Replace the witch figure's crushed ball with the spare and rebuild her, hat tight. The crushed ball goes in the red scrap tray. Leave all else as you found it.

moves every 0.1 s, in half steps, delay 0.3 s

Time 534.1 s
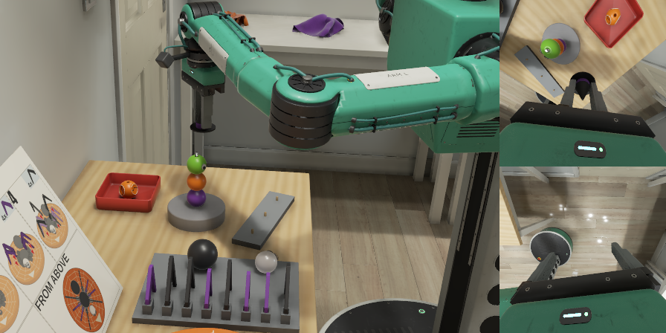C526 R506587708501600500485500599110e587558746 L477629568500600500448500585028e523589490

L499498449500460500500e516496467
L500498450499460502500
L500498452500462500500
L500500452500462500500
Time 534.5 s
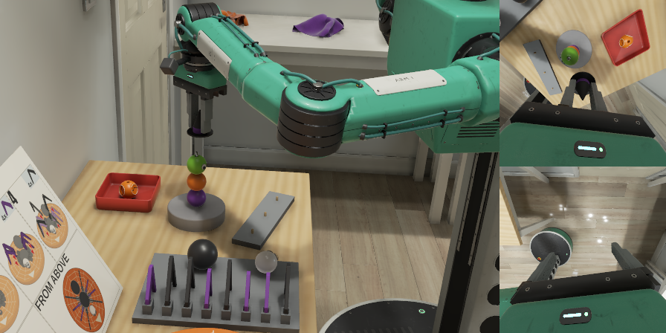C526 R506587708501600500485500599110e587558746 L477628558500600500426501567028e526589483

L499508460498470499500
L501514475498482499500
L502514488
hold
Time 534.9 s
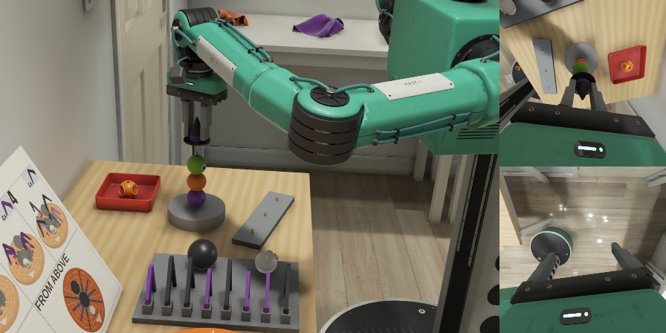C526 R506587708501600500485500599110e587558745 L476628548500600500410500544028e530589476

hold
L502498499
hold
hold
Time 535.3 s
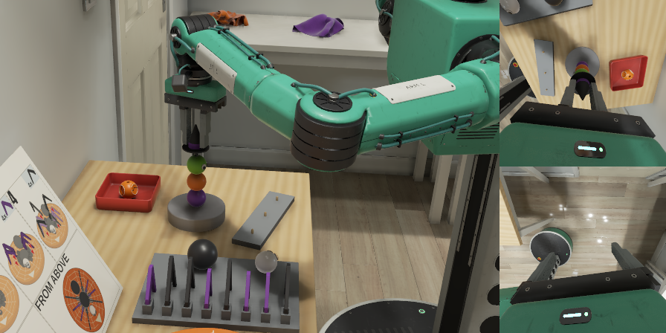C526 R506587708501600500485500599110e587558746 L476631546501600499408501539028e531590474

L502500499
L503504497
L506506495
L506506495
L503506497
L502508499
L502508499
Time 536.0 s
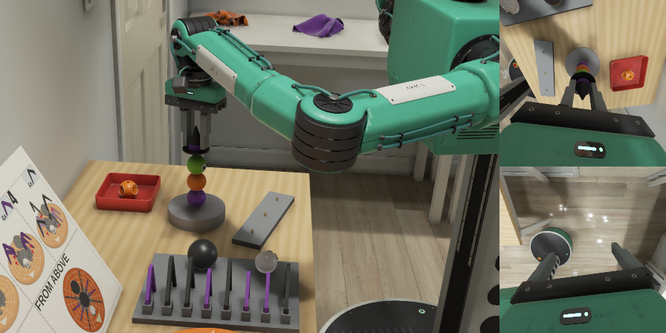C526 R506587708501600500485500599110e587558745 L476632546501600499408501540028e532591473

L502508499
L502506499
hold
hold
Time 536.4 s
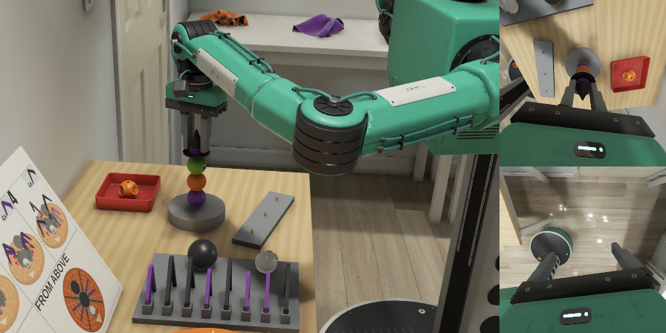C526 R506587708501600500485500599110e587558745 L476633546501600499408501540028e532591473

hold
L502502499502504501500
L502502499502526501500
L502504499500552500500
L502504499500578500500e500498500
L502506499500596500500
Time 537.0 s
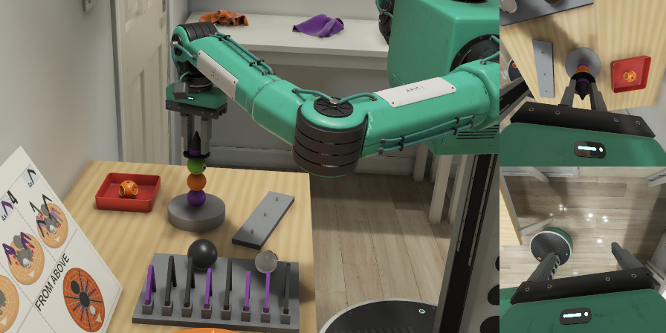C526 R506587708501600500485500599110e587558745 L476634546501600499409501541028e532592473

L503506497500606500500
L503506497500608500500e500502500
L503506497500608500500
L503506497501608498500
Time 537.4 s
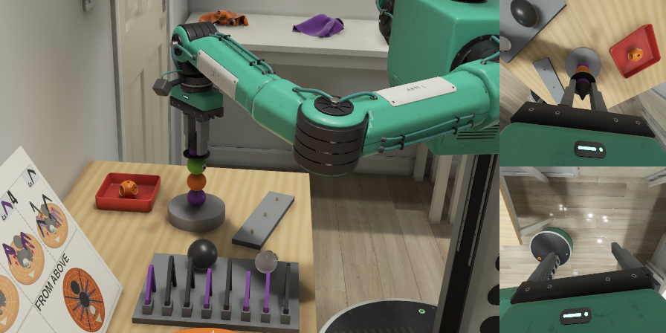C526 R506587708501600500485500599110e587558745 L476634546500600499441501580028e532591473

L503506497501608498500e500496500
L503506497500606500500
L504506495500606500500
L504506495501608498500
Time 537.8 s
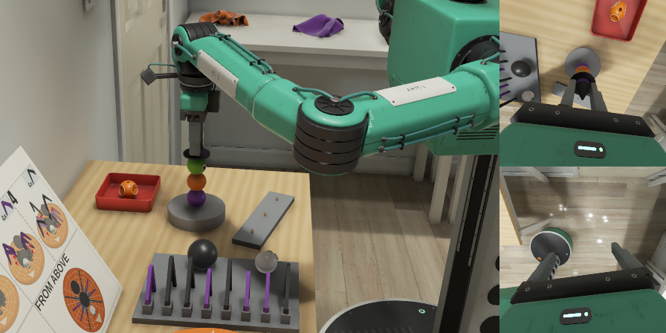C526 R506587708501600500485500599110e587558745 L476634546500600500515500599028e532591473

L504506495501608498500
L504506495498608499500e500496500
L504506495498608499500
L502506494498606499500
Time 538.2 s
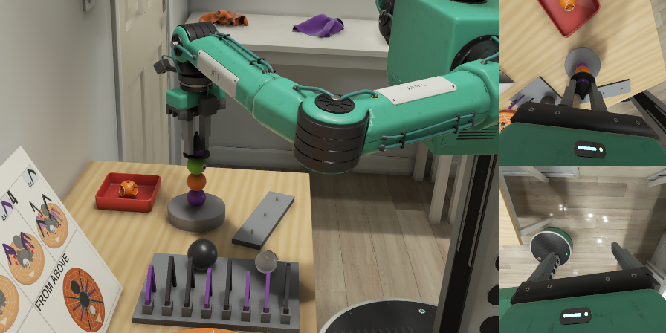C526 R506587708501600500485500599110e587558745 L476634546500600500580500560028e532591473

L502506494500606500500
L502506494500608500500e500498500
L501506496498608499500
L501508496498606499500
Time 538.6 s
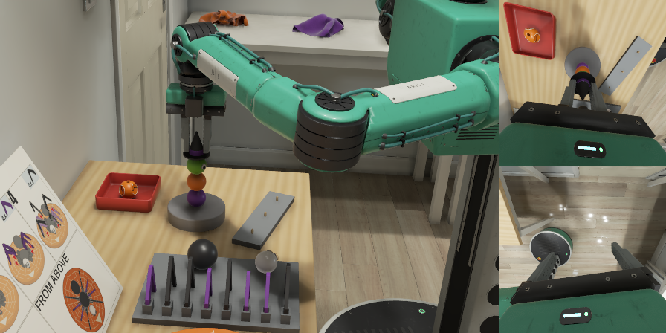C526 R506587708501600500485500599110e587558745 L476634546501600500599499487028e532590473

L501506496498608499500
L499506496500608500500e500500500
L499506496500608500500
L499506496500608500500
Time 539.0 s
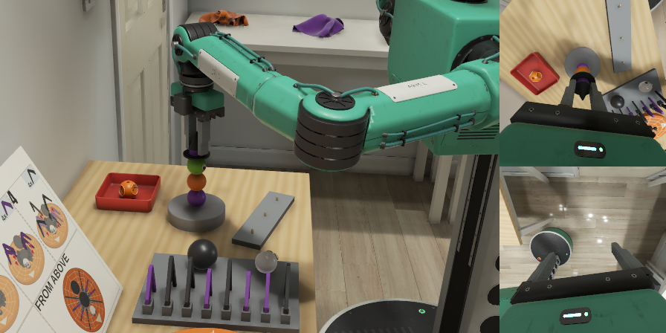C526 R506587708501600500485500599110e587558745 L477634546501600499561499421028e532590473

L499506496500606500500e500498500
L499504496500604500500
L499504498500590500500
L501502498500570500510
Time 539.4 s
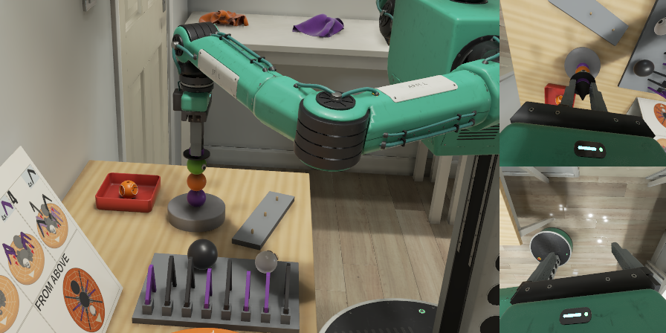C526 R506587708501600500485500599110e587558745 L477634546500600499487499401028e532590473

L501502498500540500500
hold
hold
L504496499499496502500
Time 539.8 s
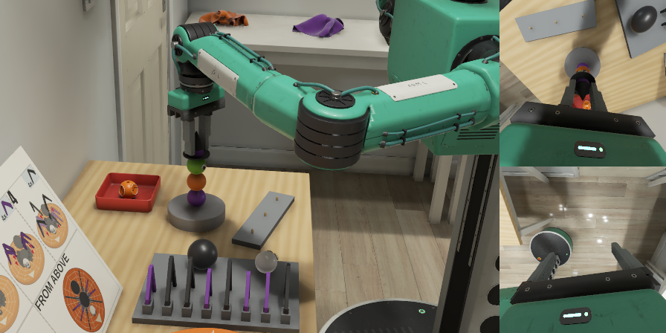C526 R506587708501600500485500599110e587558745 L476634546501600499430500428036e532589473

L502496499500476500500
L502498499500448500500e500496500
L502498499500422500500
L502496499499404502500
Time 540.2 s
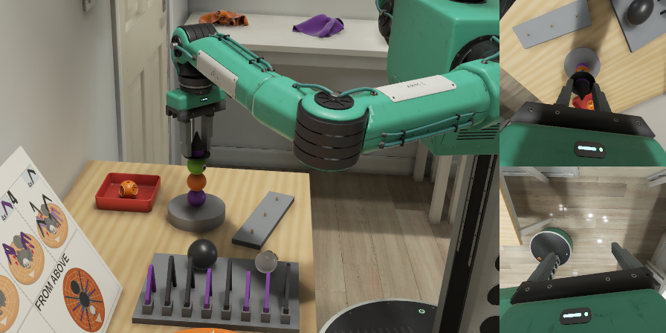C526 R506587708501600500485500599110e587558745 L476635546500600499427499432038e532589473

L502498499500396500500
L502498499500394500500e500498500
L502498499500394500500
L502496499499394502500
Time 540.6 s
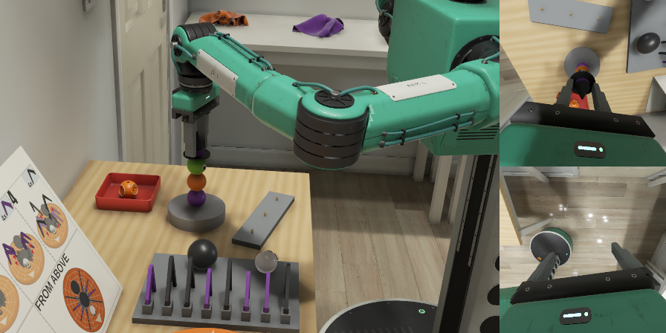C526 R506587708501600500485500599110e587558745 L476634546501600499461499408038e532589473

L503500497499394502500
L503500497500394500500
L502498499500394500500e496498505
L502496501500396500500
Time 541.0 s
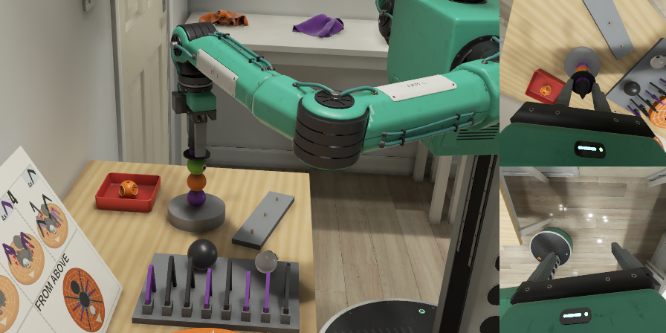C526 R506587708501600500485500599110e587558745 L476634546501600499546499411038e532589473

L502496499500396500500
L502500499500394500500
L501500498500394500500e500498500
L502498499500394500500
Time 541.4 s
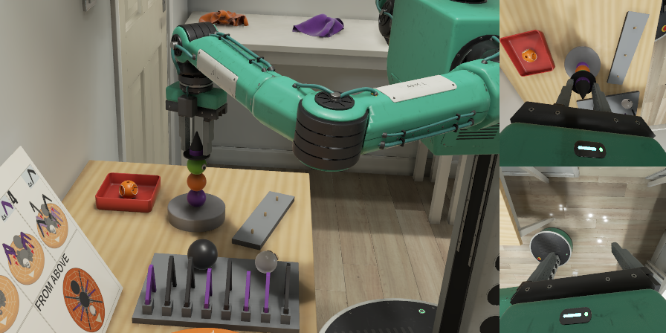C526 R506587708501600500485500599110e587558745 L476634546501600499595499468038e532589473

L502496499500394500500
L502498499500394500500
L502500499500394500500e500500500
L502500499500394500500
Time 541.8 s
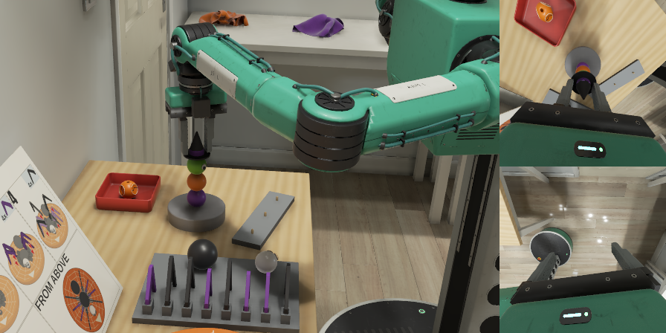C526 R506587708501600500485500599110e587558745 L476634545501600500590499544038e532590472

L502498499500396500500
L502498499500396500500
L502498499500394500500
L502498499500394500500e500498500
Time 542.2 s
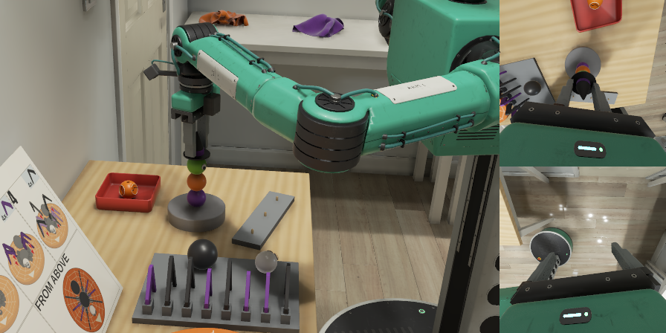C526 R506587708501600500485500599110e587558745 L476634546501600500542500591038e532590472

L502500499500394500500
L503500497500394500500
L502500499500394500500
L502498499500394500500e496500505
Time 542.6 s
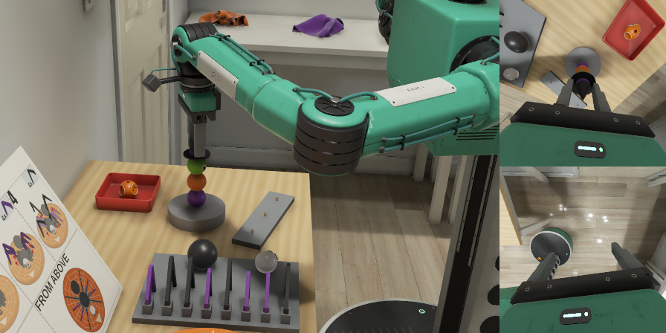C526 R506587708501600500485500599110e587558745 L476634546500600500458500591038e532591472

L502498499500394500500
L503498497499398502500
L503500497500412500500
L501500498500432500500
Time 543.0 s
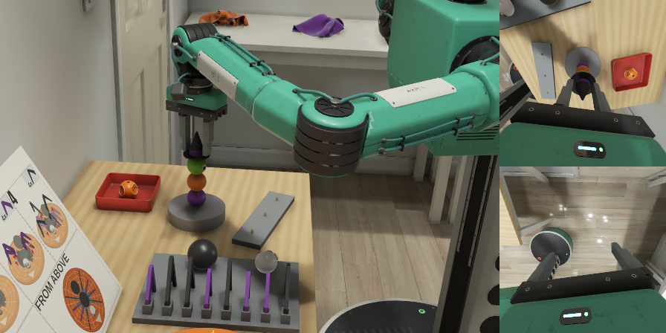C526 R506587708501600500485500599110e587558745 L476634546501600500406501535038e532591473

L501500498500462500500
L502498499500486500500
hold
hold
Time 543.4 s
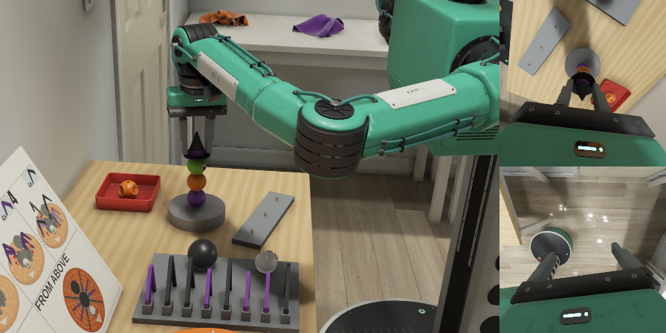C526 R506587708501600500485500599110e587558745 L476634545500600500404500472038e532593473

L502498499500502500483
hold
hold
hold
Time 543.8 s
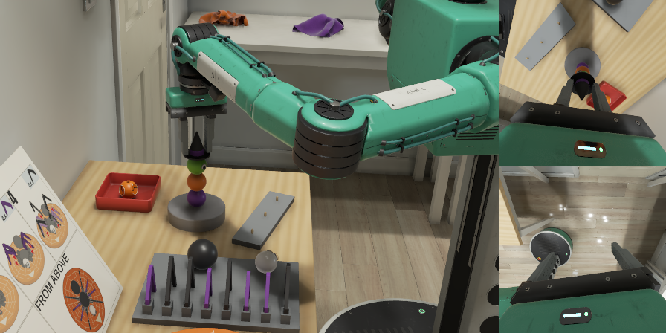C526 R506587708501600500485500599110e587558745 L476634545501600500406500465038e532593473

Le500492500
L501498498499500502492e501480498
Le499464498
Le500458500
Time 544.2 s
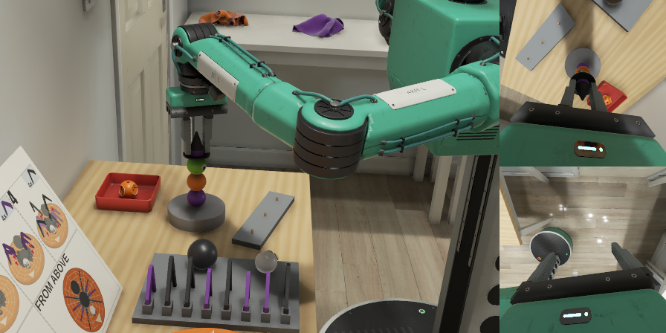C526 R506587708501600500485500599110e587558745 L477634545501600500406500466028e532593473

L501500498500518500500e499458502
L501502498500544500500
L501502498500572500500
L502504499502592501500e500500500
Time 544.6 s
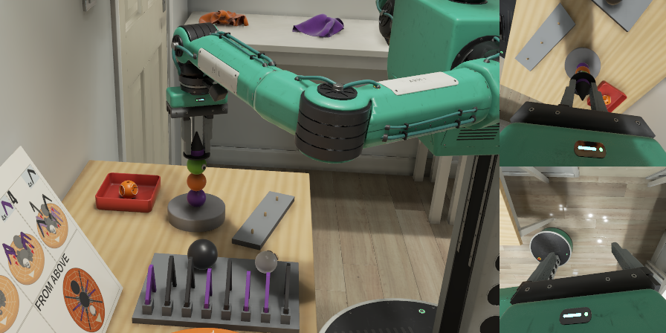C526 R506587708501600500485500599110e587558745 L477634545500600499406500467028e533586472

L502504499502604501500
L502504499500606500500
L502504499500608500500
L502504499500608500500
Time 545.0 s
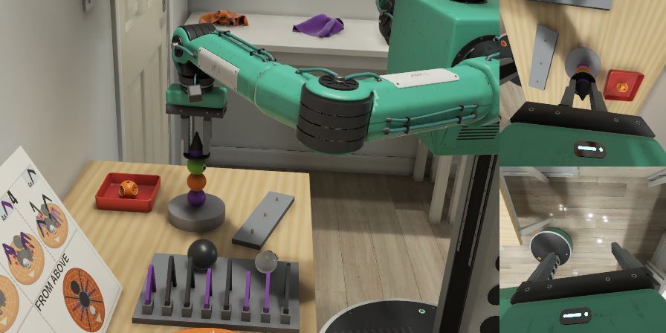C526 R506587708501600500485500599110e587558745 L476634545500600500402500522028e533583472

L502504499500608500500e500504500
L504504499500606500500
L504504499500606500500
L505504497501608498500e500506500
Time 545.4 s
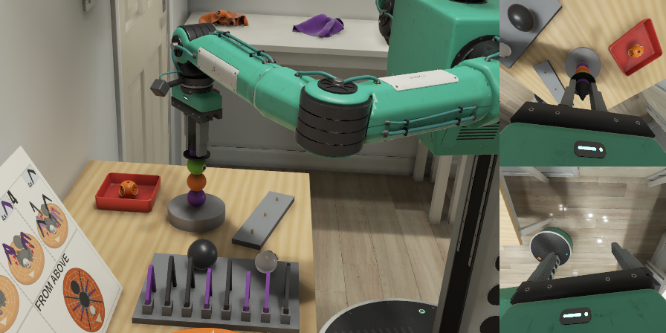C526 R506587708501600500485500599110e587558745 L476634546500600500446500584027e533584472

L505504497501608498500
L505504497500608500500
Re499496498 L503504497500608500500e499504502
L504504495501606498500
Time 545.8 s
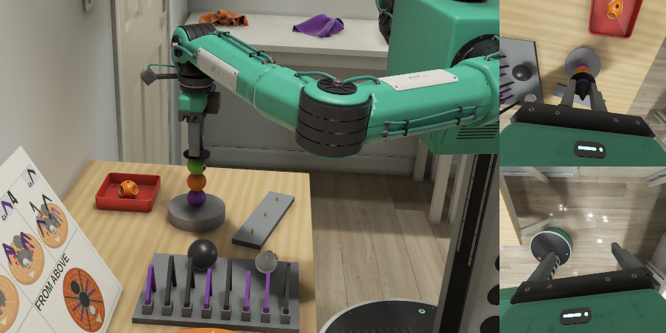C526 R506587708501600500485500599110e587558746 L476634546500600500521500598027e533585472

L504504495500606500500
L504504495500608500500e500504500
L504504495498608499500
L504504495498608499500
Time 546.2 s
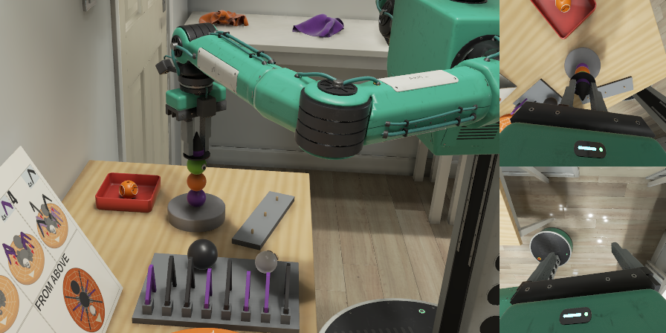C526 R506587708501600500485500599110e587558745 L476634546500600500583499555027e533585472

L502504494500608500500e496504505
L502504494500606500500
L502504494500606500500
L501506496498606499500e499500502
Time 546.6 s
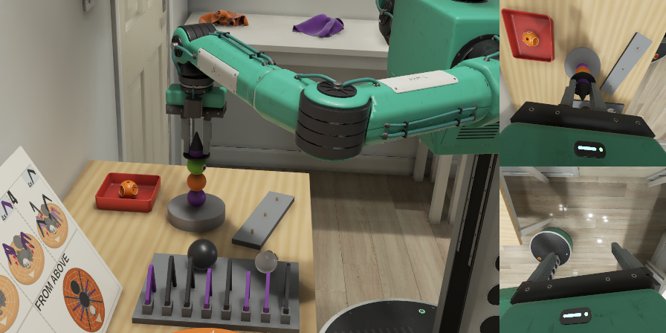C526 R506587708501600500485500599110e587558745 L477635546501600500598499480027e532586472

L501506496500608500500
L501506496500608500500
L499504496499608502500e500504500
L499504496499606502500
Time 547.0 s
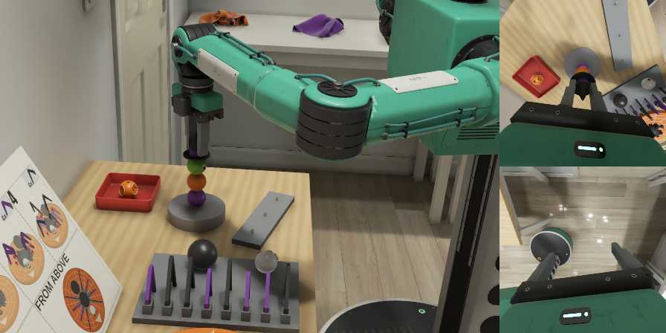C526 R506587708501600500485500599110e587558745 L477635546501600500564499423027e532586472

L499504496500606500500
L499504496500606500500e500502500
L501502496500594500500
Re498500499 L503500497500576500511e500490500
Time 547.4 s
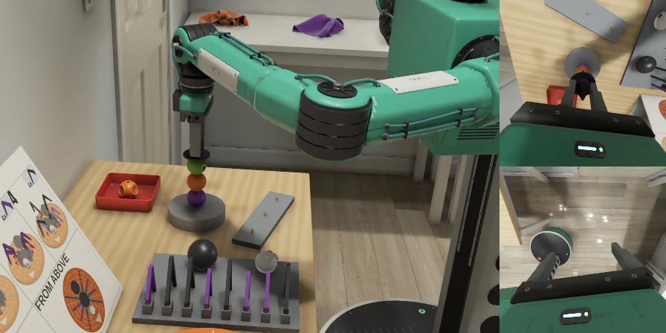C526 R506587708501600500485500599110e587558745 L477635546501600499481499402027e532586472

L505500497499548502500
Le499488502
hold
L504500499500500500500
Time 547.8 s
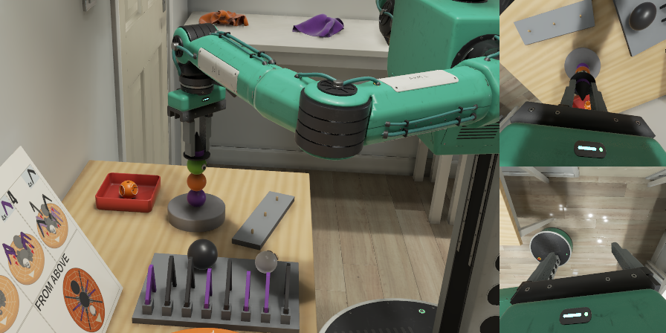C526 R506587708501600500485500599110e587558745 L477635545501600499431500428027e533585472

hold
hold
L499498498500484500500
L499498498500458500500
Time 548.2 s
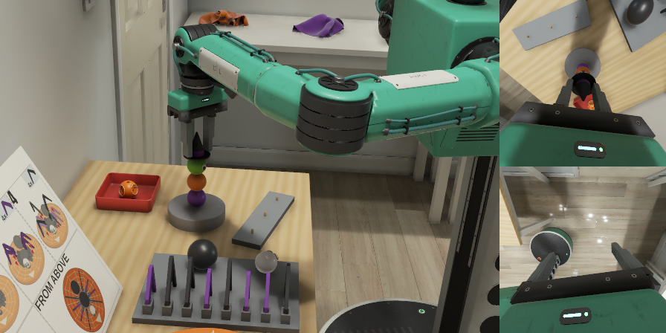C526 R506587708501600500485500599110e587558745 L477635546500600499425499434038e533583472

L501496498500430500500
L502496499500408500500
L502498499500398500500e500498500
L502498499500394500500
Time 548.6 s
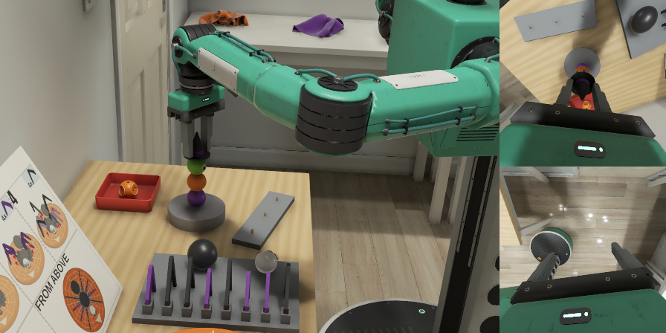C526 R506587708501600500485500599110e587558745 L476635545500600499440499420038e533584472

L502498499500394500500e500496500
L502500499500394500500
L502498499499394502500
L502498499500394500500e499496502
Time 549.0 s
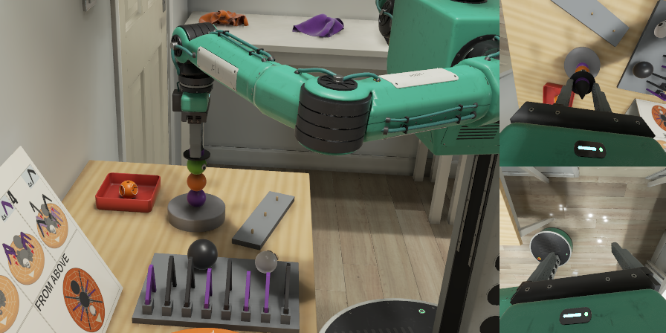C526 R506587708501600500485500599110e587558745 L477634545501600499510499401038e533583472

L502498499500394500500
L502498499500394500500
L502498499500396500500e499492502
L502498499500394500500
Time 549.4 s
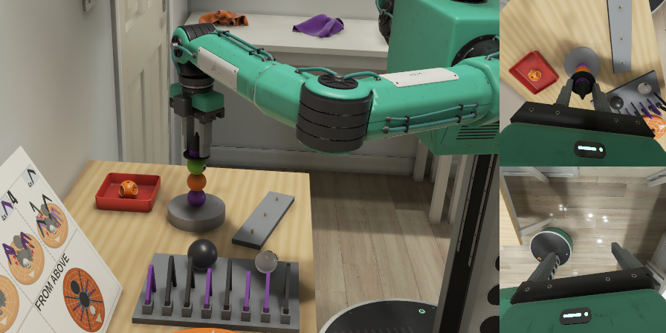C526 R506587708501600500485500599110e587558746 L477635545501600500577499436038e533583472

L502496499500394500500
L502500499500394500500
L502500499500394500500e496498505
L502498499500394500500
